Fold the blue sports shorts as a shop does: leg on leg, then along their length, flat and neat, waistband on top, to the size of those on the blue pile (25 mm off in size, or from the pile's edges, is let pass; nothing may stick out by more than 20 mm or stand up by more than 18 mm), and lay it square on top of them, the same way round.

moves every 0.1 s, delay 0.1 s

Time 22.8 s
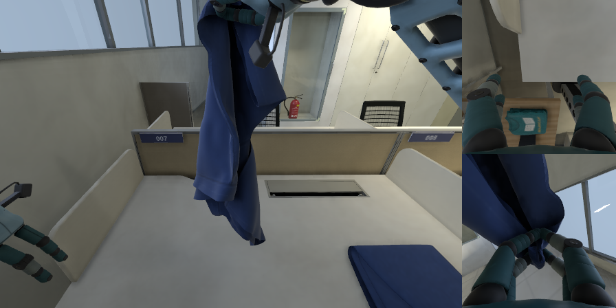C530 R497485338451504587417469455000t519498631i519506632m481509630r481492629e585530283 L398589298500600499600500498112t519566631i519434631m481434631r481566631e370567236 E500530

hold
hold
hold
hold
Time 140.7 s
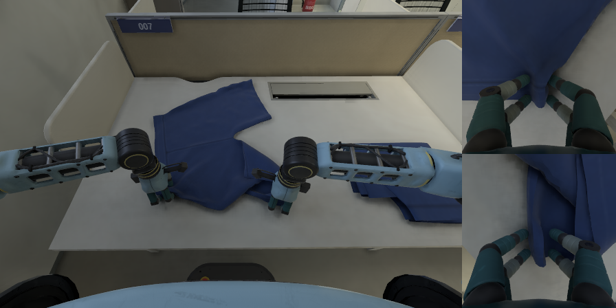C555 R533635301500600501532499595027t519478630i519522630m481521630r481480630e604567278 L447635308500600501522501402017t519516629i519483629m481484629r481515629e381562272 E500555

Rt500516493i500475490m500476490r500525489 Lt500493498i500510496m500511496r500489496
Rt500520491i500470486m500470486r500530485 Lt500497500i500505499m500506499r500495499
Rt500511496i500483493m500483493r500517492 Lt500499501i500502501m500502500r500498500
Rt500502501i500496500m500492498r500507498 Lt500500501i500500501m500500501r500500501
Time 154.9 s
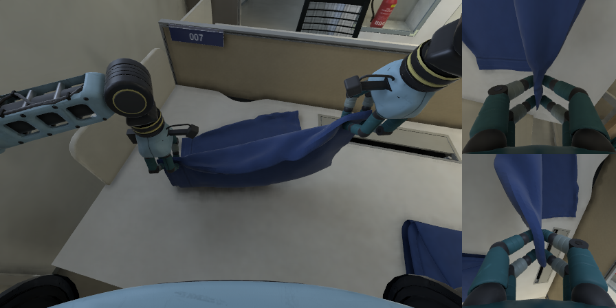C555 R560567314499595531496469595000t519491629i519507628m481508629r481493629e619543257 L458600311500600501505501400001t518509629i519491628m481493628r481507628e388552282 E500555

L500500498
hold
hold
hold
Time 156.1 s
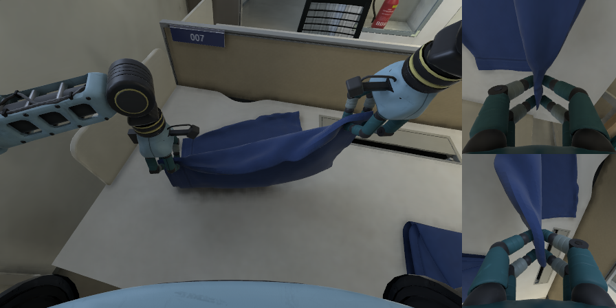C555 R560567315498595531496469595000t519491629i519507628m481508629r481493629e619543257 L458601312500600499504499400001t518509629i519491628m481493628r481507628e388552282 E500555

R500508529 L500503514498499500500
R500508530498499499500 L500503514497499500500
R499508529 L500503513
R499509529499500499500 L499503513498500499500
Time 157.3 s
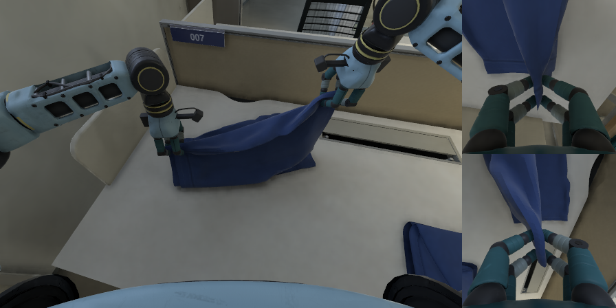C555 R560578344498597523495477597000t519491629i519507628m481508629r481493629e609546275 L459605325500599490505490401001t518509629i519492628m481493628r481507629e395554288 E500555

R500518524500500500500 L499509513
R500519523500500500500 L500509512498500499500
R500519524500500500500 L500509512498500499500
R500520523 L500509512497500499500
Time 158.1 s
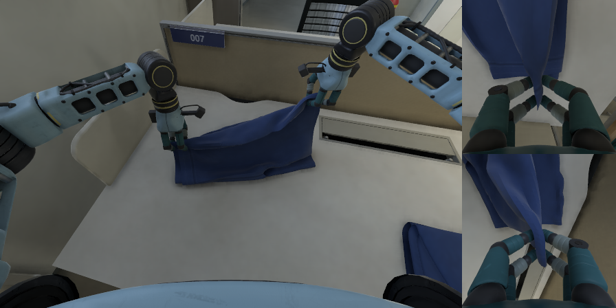C555 R560592361499598521495479598000t519491629i519507628m481508629r481493629e601550284 L459612334501599484505484401001t519509629i519492628m481493628r481507629e400557291 E500555

R500521521 L500510512
R500523518 L500511511498500500500
R499524516 L499511510
R500526514 L499512508498500500500
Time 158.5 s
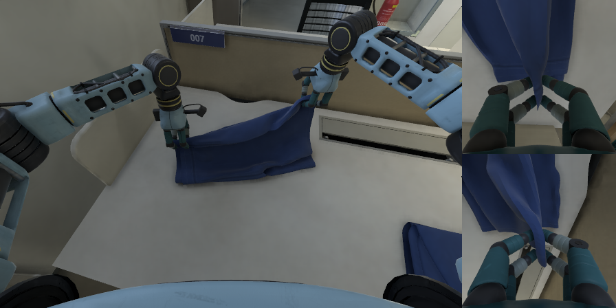C555 R560600368499598521495479598000t519491629i519507628m481508629r481493629e596552287 L459616338501598480505480402001t519509629i519492628m481493628r481507629e404559293 E500555

R500527512 L499512508
R500528511502500500500 L499513508498500500500
R500528511 L499513508
R500528511 L500513507498500500500
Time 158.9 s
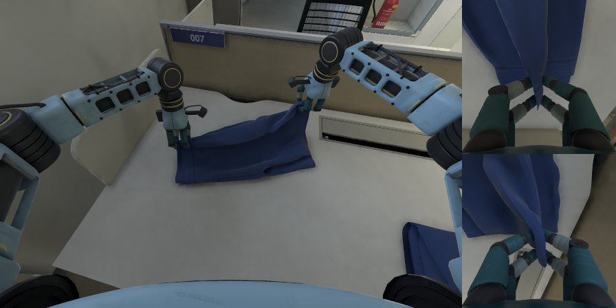C555 R560609372499598521495479598000t519491629i519507628m481508629r481493629e593556290 L459620341501598478505478403001t519509629i519492628m481493628r481507629e408560295 E500555

R499528511502500500500e487508507 L499512507
R499528511 L499512508498500500500
R499528511 L499512508
R500528511502500500500 L500512508499500499500
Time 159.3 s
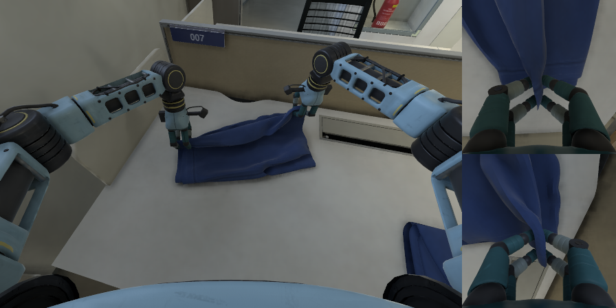C555 R560618376499597523495477597000t519491629i519507628m481508629r481493629e589558292 L459624344501597476505476403001t519509629i519492628m481493628r481507629e411562296 E500555

R500527511 L500512507499500499500
R500519507 L500508505499500500500
L499504502
hold
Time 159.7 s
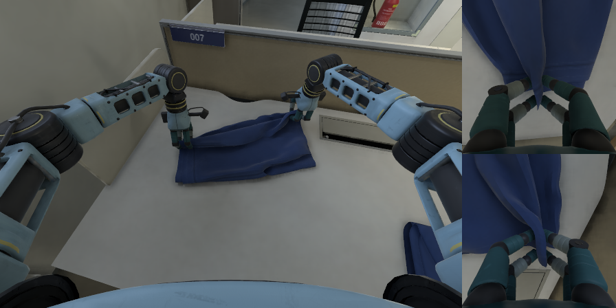C555 R560626380498597524495476597000t519491629i519507628m481508629r481493629e584562294 L459628346501597474505474404001t519509629i519492628m481493628r481507629e415564297 E500555

hold
hold
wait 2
R499499499
hold
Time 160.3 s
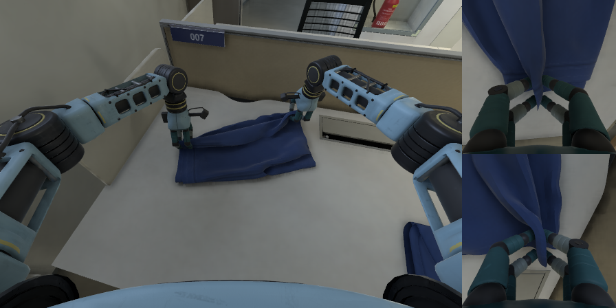C555 R560627380498597524495476597000t519491629i519507628m481508629r481493629e583562294 L459628347501597474505474403001t519509629i519492628m481493628r481507629e415564297 E500555

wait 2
R500490491 L500496495501500500500e497496500
R501482483 L501492491502500500500e491493498
R502474475499500500500 L501488488503500500500
R502473472 L501487486504500500500
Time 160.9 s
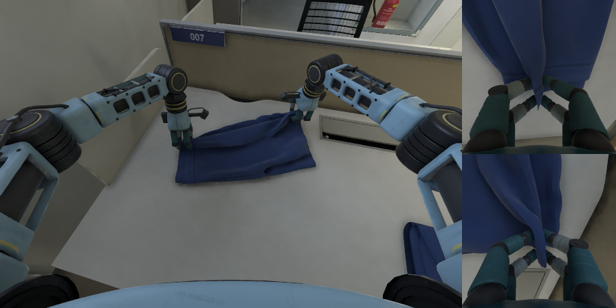C555 R560624378499597524495476597000t519491629i519507628m481508629r481493629e586561292 L459627346501597475505475403001t519509629i519492628m481493628r481507629e414563297 E500555

R501472472 L500487486504500500500
R501472473498500500500 L500487486
R501472473 L500487486503500500500
R501472473 L500487486503500500500
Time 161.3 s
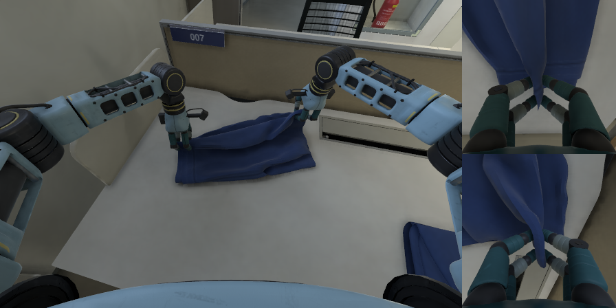C555 R560615370499597524495476597000t519491629i519507628m481508629r481493629e595558288 L459623342501598480505480402001t519509629i519492628m481493628r481507629e408561295 E500555

R501472473498500500500 L500487486504500500500
R502472473 L500487486503499500500
R502473473 L500488485503500500500
R501473473 L501488485503500500500
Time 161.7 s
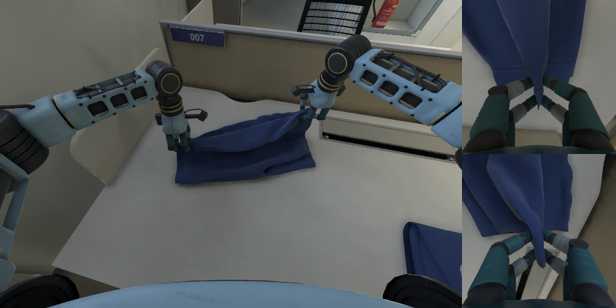C555 R561607361499597522495477597000t519491629i519507628m481508629r481493629e601555283 L459619338501599484505484401001t519509629i519492628m481493628r481507628e403559293 E500555

R501473472e514488487 L501488485503500500500
R501474471 L501488485503500500500
R502475470 L500489484503500500500
R501476470500500500500 L500489484504500500500
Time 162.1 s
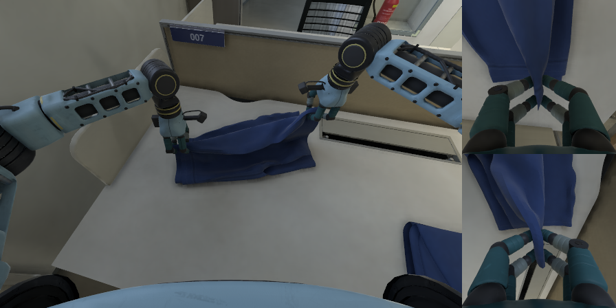C555 R561598353499597522495478597000t519491629i519507628m481508629r481493629e607552278 L459615333500599488505488401001t519509629i519492628m481493628r481507628e400558291 E500555

R501475470 L500489484504500500500
R501475470 L500489484504500500500
R501475470500500500500 L500489484503500500500
R501475470 L500489483503500500500
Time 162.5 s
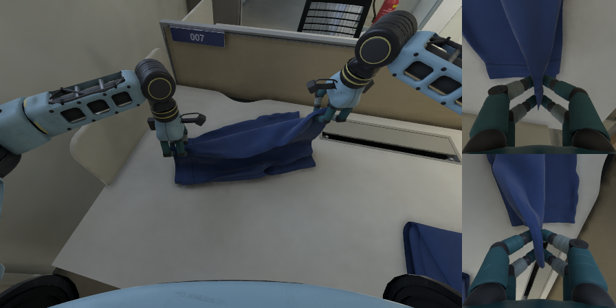C555 R562590343499597523495477597000t519491629i519507628m481508629r481493629e611549273 L459611328500600493505493400001t519509629i519492628m481493628r481507628e396557289 E500555

R501476469500500500500 L500489483503500500500
R502475470 L501489483503500500500
R502475470500500500500 L501489484503500500500
R501477472 L501490485503500500500
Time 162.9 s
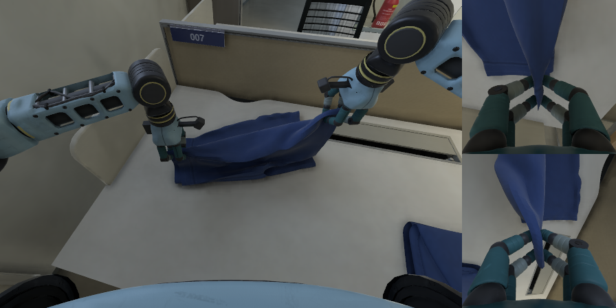C555 R562582334499597524495476597000t519491629i519507628m481508629r481493629e615547267 L460608323500600497505497400001t519509629i519492628m481493628r481507628e393555286 E500555

R501484479500500500500 L500493489
R500491488
hold
hold
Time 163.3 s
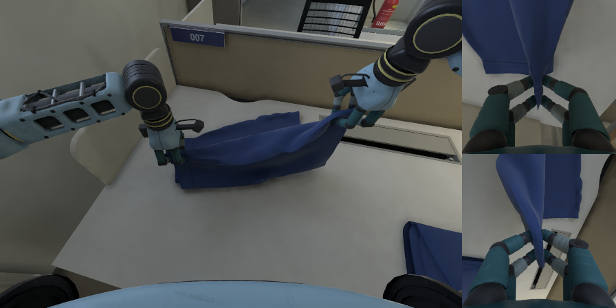C555 R563576327499597525495475597000t519491629i519507628m481508629r481493629e617546264 L460605320500600500505500400001t519509629i519492628m481493628r481507628e391555285 E500555

hold
hold
L500499498501500500500
hold
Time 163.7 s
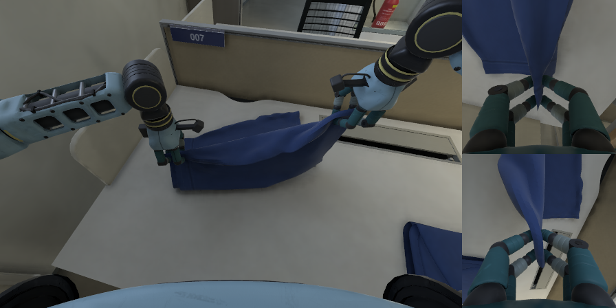C555 R562576326499597524495476597000t519491629i519507628m481508629r481493629e617546263 L460606319500600499505499400001t519509629i519492628m481493628r481507628e391555285 E500555

hold
hold
hold
hold
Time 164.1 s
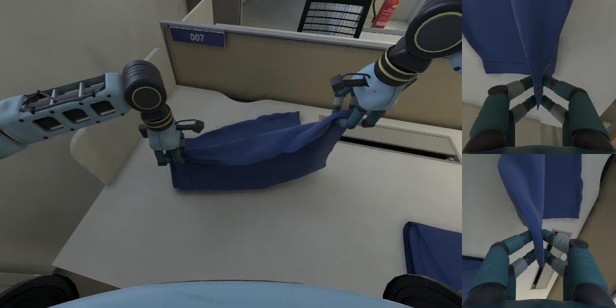C555 R562576326499597524495476597000t519491629i519507628m481508629r481493629e617546263 L460605319500600500505500400001t519509629i519491628m481493628r481507628e391555285 E500555

hold
hold
hold
hold
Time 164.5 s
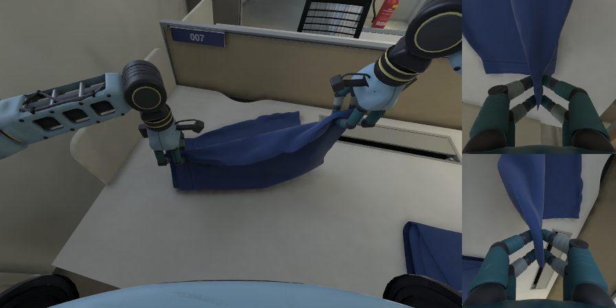C555 R562576326499597524495476597000t519491629i519507628m481508629r481493629e617546263 L460605319500600500505500400001t519509629i519491628m481493628r481507628e391555285 E500555

hold
hold
hold
hold
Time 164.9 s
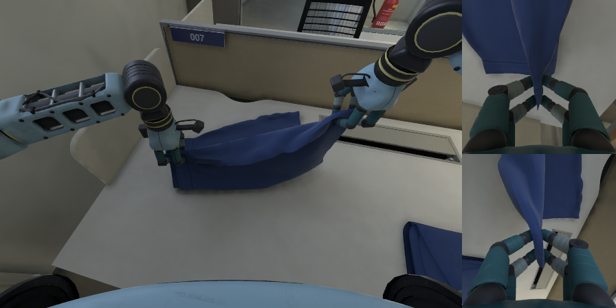C555 R562576326499597524495476597000t519491629i519507628m481508629r481493629e617546263 L460605319500600500505500400001t519509629i519491628m481493628r481507628e391555285 E500555

hold
hold
hold
hold
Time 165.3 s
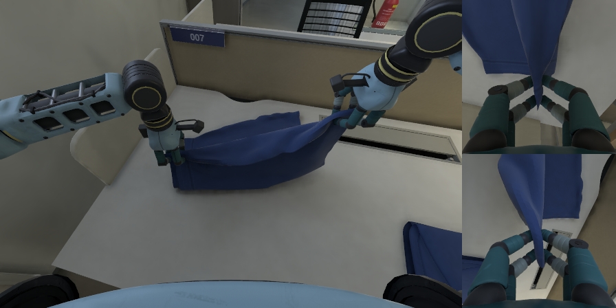C555 R562576326499597524495476597000t519491629i519507628m481508629r481493629e617546263 L460605319500600500505500400001t519509629i519491628m481493628r481507628e391555285 E500555

hold
hold
hold
hold
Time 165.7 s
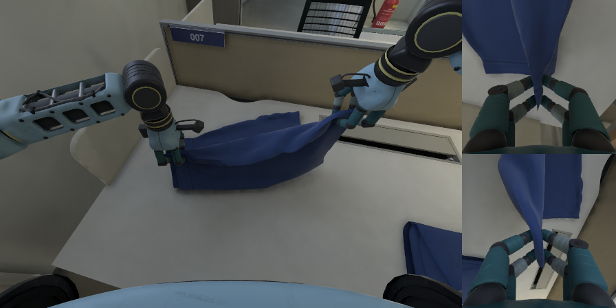C555 R562576326499597524495476597000t519491629i519507628m481508629r481493629e617546263 L460605319500600500505500400001t519509629i519491628m481493628r481507628e391555285 E500555

hold
R500507498 L499502500
R500515498 L499506500
R500522499 L499509501
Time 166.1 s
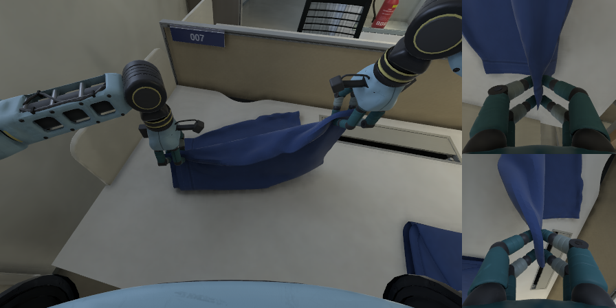C555 R562577326499597524495476597000t519491629i519507628m481508629r481493629e617546263 L460606319500600500505500400001t519509629i519491628m481493628r481507628e391555285 E500555

R500523501 L499510502
R499523505 L499510504499500500500
R499521509 L499510505498500500500
R498520513499500500500 L499510507497500500500e506501505
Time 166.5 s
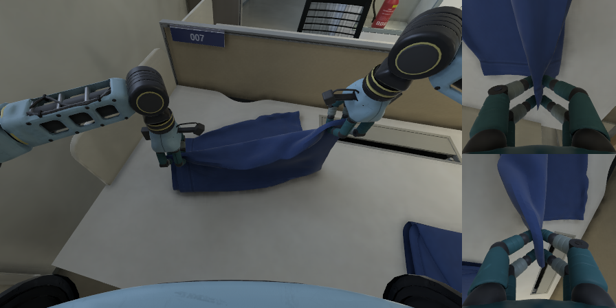C555 R562585327499597524495476597000t519491629i519507628m481508629r481493629e617548262 L460609321500600499505499400001t519509629i519492628m481493628r481507628e391556285 E500555

R499519515 L499510508497500500500
R498519516e495501511 L499509509
R499519517e494502510 L499509509498500500500
R499517518500500500500 L499508509498500499500
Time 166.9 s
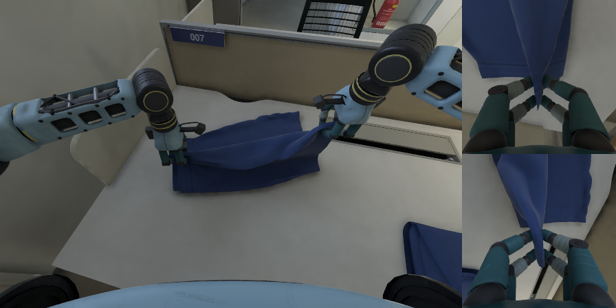C555 R562592333499597523495477597000t519491629i519507628m481508629r481493629e616550265 L460613323500600496505496400001t519509629i519492628m481493628r481507628e393557286 E500555

R499517518 L499508509497500499500
R499517519 L499508510497500500500
R498517519500499500500 L499507510497500500500
R498516519 L499507509
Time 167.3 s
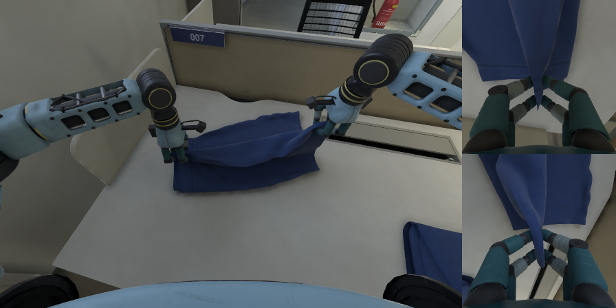C555 R562598339499598522495478597000t519491629i519507628m481508629r481493629e614551269 L459616327500600492505492400001t519509629i519492628m481493628r481507628e395558288 E500555

R498516519500500500500 L499507509498500500500
R498516519500500500500 L499507508498500500500
R499516519 L499507509498500500500
R499516519 L499507509498500499500
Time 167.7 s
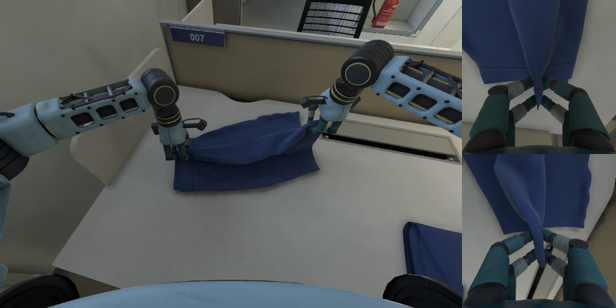C555 R561604346498598521495479598000t519491629i519507628m481508629r481493629e610553274 L459618330500599489505489401001t519509629i519492628m481493628r481507628e398559289 E500555

R499516519500500499500 L499507509498500499500
R498516519 L499507509497500499500
R498516519 L499507509497500500500
R498516519500500500500 L499507509
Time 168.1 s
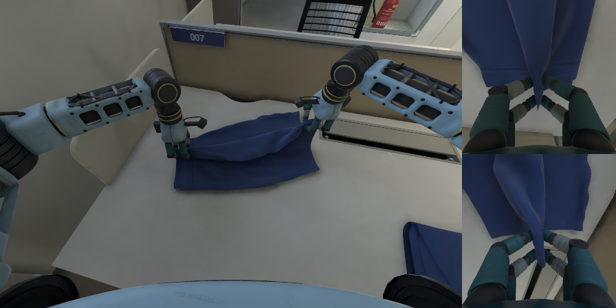C555 R561610353499598520495480598000t519491629i519507628m481508629r481493629e607555278 L459621333501599486505486401001t519509629i519492628m481493628r481507629e400560291 E500555

R499516519 L499507509498500500500
R499516519500500500500 L499507509498500500500
R499516519 L499507509497500500500
R498516519500500500500 L499507509
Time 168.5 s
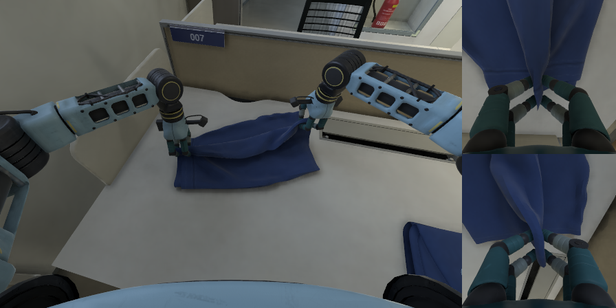C555 R561615359499598519495481598000t519491629i519507628m481508629r481493629e602558282 L459623336501599483505483402001t519509629i519492628m481493628r481507629e403561292 E500555

R498516519 L499507509498500500500
R499516519500500500500 L499507509498500500500
R499516519500500500500 L499507509498499499500
R499516519 L499507509497499499500
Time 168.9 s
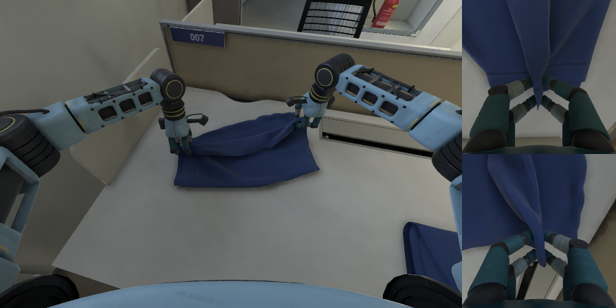C555 R561621366499598519495481598000t519491629i519507628m481508629r481493629e596560287 L459626340501598480505480402001t519509629i519492628m481493628r481507629e407562294 E500555

R498516519500500500500 L500507509
R498516519500500499500 L499508510498500500500
R498516519 L499509510498500500500
R499516520 L499510511498500500500
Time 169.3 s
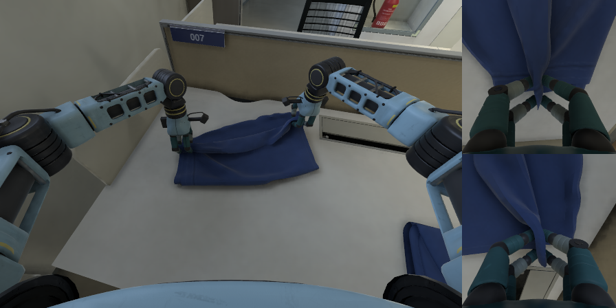C555 R560627373499598517495483598000t519491629i519507628m481508629r481493629e589562291 L459629343502597477505477403001t519509629i519492628m481493628r481507629e410564296 E500555

R499515519 L499510510498500500500
R499510513 L499507507
hold
R500500501501500500500
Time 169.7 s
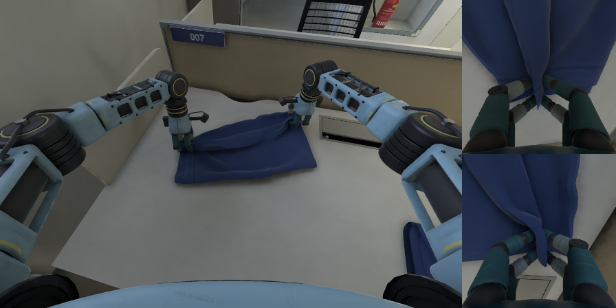C555 R560632378499599517495483598000t519491629i519507628m481508629r481493629e579564295 L459632346502597474505474404001t519509629i519492628m481493628r481507629e416565297 E500555

L500499499
hold
hold
R499498500501500500500t500521488i500471479m500469478r500531477 L500499500507500501500t500479487i500530479m500530479r500470478
R499497500502500500500t500506496i500488493m500487492r500513492 L499498501514500501500t500494496i500513493m500512493r500487492
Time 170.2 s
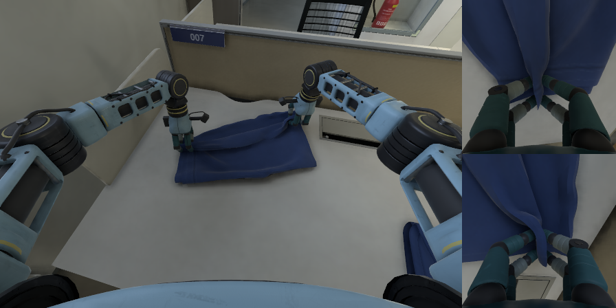C555 R560632379499598518495482598000t519491629i519507628m481508629r481493629e579564295 L459632347501597474505474403001t519509629i519492628m481493628r481507629e416565297 E500555

R499496501504500500500t500488501i500512502m500511501r500489501 L499498501520500501500t500512501i500489502m500488501r500511501e473492491
R500496501505500500500t500481502i500521503m500520502r500479502 L499498501522500501500t500518502i500480503m500479503r500520503
R500497502506500501500t500480502i500524503m500523502r500477502e507498499 L500499501518500501500t500520502i500477503m500477503r500523503
R500498502506500501500t500489502i500515502m500514502r500485502 L501499501513500500500t500511501i500485502m500486502r500515502
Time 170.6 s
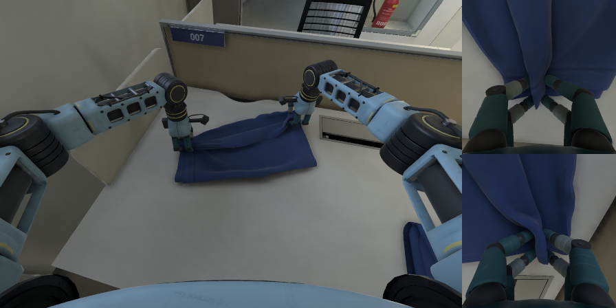C555 R560631380499598521495479598017t518482630i519514629m481515629r481485630e580564295 L458632348500600493506493400018t519519630i519485629m481485629r481515629e408563295 E500555

Rt500497501i500506501m500505501r500494501 L501499501508500500500t500503500i500495500m500495500r500506500
R500499500i500501500r500499500 Lr500501500
Rt500501500 Li500501500
hold
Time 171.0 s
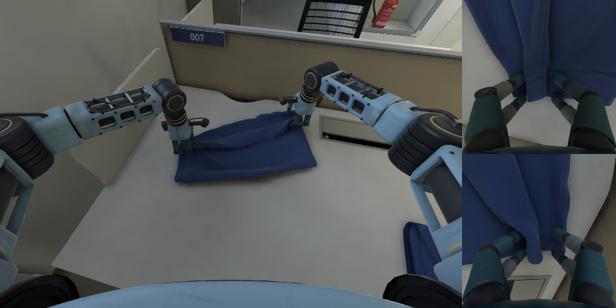C555 R560630381499597526495474596041t518471631i519529631m481529631r481471631e583564294 L459632349500600505505505400042t519529631i519471631m481472631r481529631e405562293 E500555

hold
hold
R500498503503500500500 L499499504502500500500
R500498508505500500500 L499499509504500500500
R499498512507500500500 L499499513505501500500
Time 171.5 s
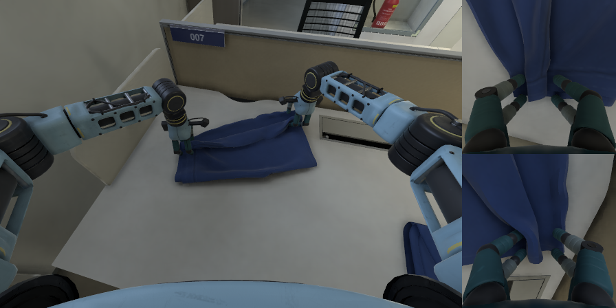C555 R560630382498596527495473596041t518472631i519528631m481528631r481472631e583564294 L459632349500600507506507400041t519529631i519472631m481472631r481529631e405562293 E500555

R499498513507500500500 L499498515506501500500
R499498513507500500500 L499498515506500500500
R499498513507500501500 L499498515506500501500
R499498512508500501500 L499498515507500501500
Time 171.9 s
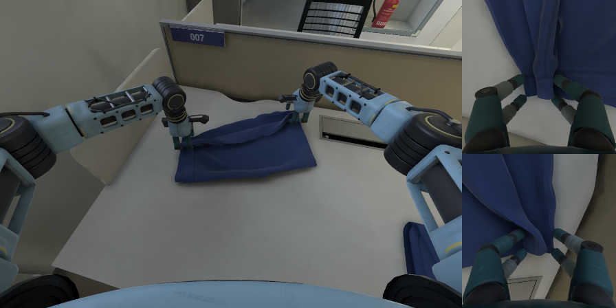C555 R560630386498594534495466594041t518472631i519528631m481528631r481472631e581564294 L458631355500599513505513401041t519529631i519472631m481472631r481529631e405562293 E500555

R498498513508500501500 L499498515507500501500
R499497513508500500500 L499498515507500500500
R499497513508500500500 L499498515506500500500
R499497513508500500500 L499499515506500500500
